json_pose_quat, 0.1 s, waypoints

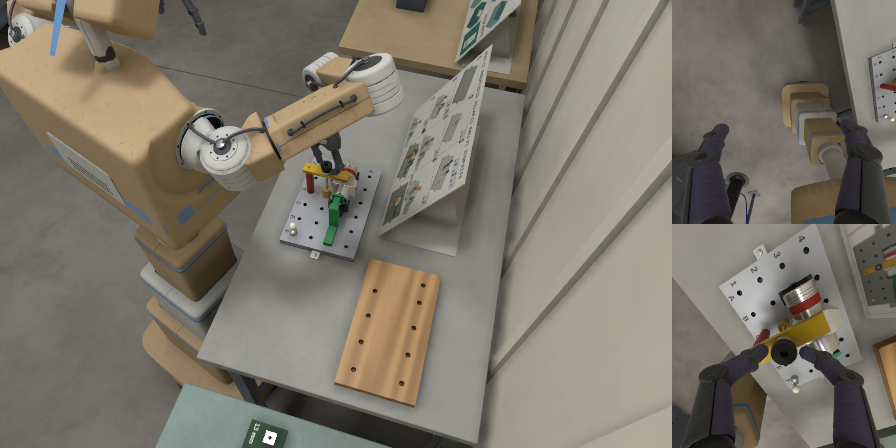R 341 -248 156, 0 1 -100, -20 -98 0, 36, tips 0 -26 146, 0 26 147. L 347 218 396, 0 0 -100, 0 -100 0, 126, tips 0 75 146, 0 -74 147. Base. Camera -347 -782 1207, 44 32 -84, 59 -81 0
{"right": {"position": [0.341, -0.248, 0.156], "rotation": [0.003, -0.995, 0.098, 0.001], "gripper": 0.036, "thumb": [0.000, -0.026, 0.146], "index": [0.000, 0.026, 0.147]}, "left": {"position": [0.347, 0.218, 0.396], "rotation": [0.000, 1.000, 0.000, -0.001], "gripper": 0.126, "thumb": [0.000, 0.075, 0.146], "index": [0.000, -0.074, 0.147]}, "base": [0.000, 0.000, 0.000]}

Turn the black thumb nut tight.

{"right": {"position": [0.341, -0.247, 0.156], "rotation": [0.002, -0.982, -0.187, 0.001], "gripper": 0.034, "thumb": [0.000, -0.023, 0.146], "index": [0.000, 0.023, 0.146]}, "left": {"rotation": [0.000, 1.000, 0.000, 0.000]}, "base": [0.000, 0.000, 0.001]}
